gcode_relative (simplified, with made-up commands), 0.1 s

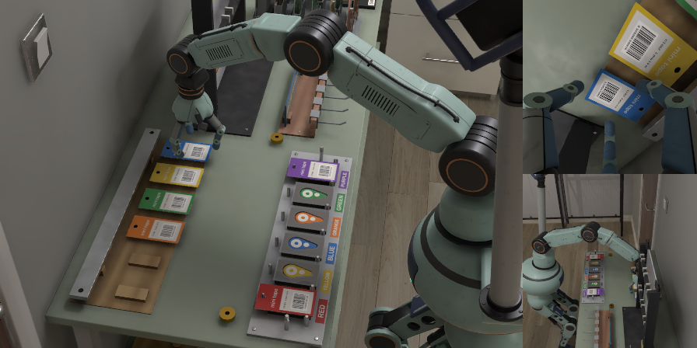R 594 -221 844, 0 1 -100, 100 0 0, 85, tips 0 -50 147, 44 25 147, -44 25 147. Base. Camera 152 1195 2121, 14 -72 -68, -98 -19 0

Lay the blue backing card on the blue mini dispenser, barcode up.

G91 G1 X0.0 Y0.0 Z0.0 A0.0 B0.0 C0.0 S85.0
